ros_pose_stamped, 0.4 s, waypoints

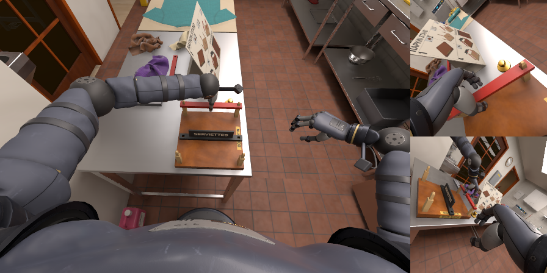R 449 -298 173, 25 33 -91, 55 73 42, 34, tips 15 22 125, 24 71 126, 6 72 125, -10 40 66, -21 39 60. L 613 22 107, -3 0 -100, -100 -4 3, 40, tips 14 -18 125, 24 -73 125, 6 -74 125, -10 -41 58, -22 -40 53. Base. Head 5 60. Camera 117 6 675, 50 4 -87, 9 -100 0
right_pose: {position: {x: 0.4488, y: -0.2980, z: 0.1726}, orientation: {x: 0.310, y: 0.926, z: 0.203, w: 0.069}}
right_gripper: {position: 0.0344}
right_thumb: {thumb_x: 0.0148, thumb_y: 0.0221, thumb_z: 0.1245}
right_index: {index_x: 0.0239, index_y: 0.0713, index_z: 0.1257}
right_middle: {middle_x: 0.0064, middle_y: 0.0716, middle_z: 0.1250}
right_ring: {ring_x: -0.0100, ring_y: 0.0402, ring_z: 0.0659}
right_little: {little_x: -0.0212, little_y: 0.0386, little_z: 0.0596}
left_pose: {position: {x: 0.6132, y: 0.0220, z: 0.1069}, orientation: {x: 0.722, y: -0.692, z: -0.012, w: 0.008}}
left_gripper: {position: 0.0404}
left_thumb: {thumb_x: 0.0143, thumb_y: -0.0183, thumb_z: 0.1245}
left_index: {index_x: 0.0237, index_y: -0.0734, index_z: 0.1255}
left_middle: {middle_x: 0.0059, middle_y: -0.0741, middle_z: 0.1255}
left_ring: {ring_x: -0.0098, ring_y: -0.0410, ring_z: 0.0582}
left_little: {little_x: -0.0216, little_y: -0.0399, little_z: 0.0534}
base: {forward: 0.0000, left: 0.0000, turn_left: 0.000}
head: {pan: 0.087, tilt: 1.047}

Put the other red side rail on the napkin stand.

right_pose: {position: {x: 0.4489, y: -0.2980, z: 0.1726}, orientation: {x: 0.310, y: 0.926, z: 0.203, w: 0.069}}
right_thumb: {thumb_x: 0.0147, thumb_y: 0.0222, thumb_z: 0.1245}
right_index: {index_x: 0.0239, index_y: 0.0721, index_z: 0.1253}
right_ring: {ring_x: -0.0100, ring_y: 0.0403, ring_z: 0.0652}
right_little: {little_x: -0.0210, little_y: 0.0387, little_z: 0.0596}
left_pose: {position: {x: 0.6134, y: 0.0218, z: 0.1169}, orientation: {x: 0.722, y: -0.692, z: -0.012, w: 0.008}}
left_gripper: {position: 0.0429}
left_thumb: {thumb_x: 0.0144, thumb_y: -0.0172, thumb_z: 0.1245}
left_index: {index_x: 0.0237, index_y: -0.0753, index_z: 0.1256}
left_middle: {middle_x: 0.0059, middle_y: -0.0751, middle_z: 0.1254}
left_ring: {ring_x: -0.0100, ring_y: -0.0400, ring_z: 0.0657}
left_little: {little_x: -0.0208, little_y: -0.0388, little_z: 0.0586}
head: {pan: 0.088, tilt: 1.047}
